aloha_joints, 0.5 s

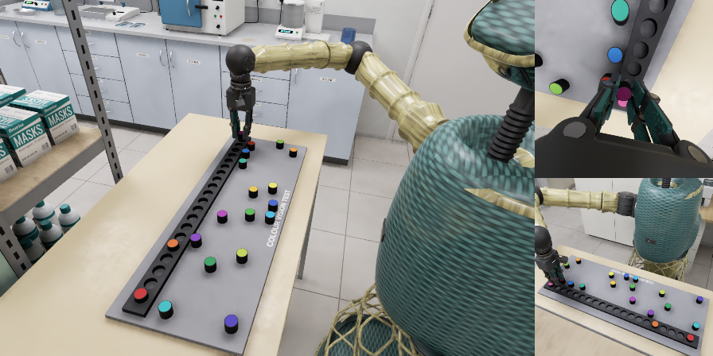R joints 108 56 85 111 103 96 -39, 676 -266 940, -1 0 -100, 100 7 -1, 22. Torso joints 472. Camera 315 646 1486, 22 -77 -60, -95 -31 4
[1.890, 0.985, 1.478, 1.936, 1.804, 1.674, -0.683, 0.20, 0.472]

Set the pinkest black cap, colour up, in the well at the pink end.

[1.874, 0.978, 1.464, 1.923, 1.778, 1.649, -0.694, 0.00, 0.472]
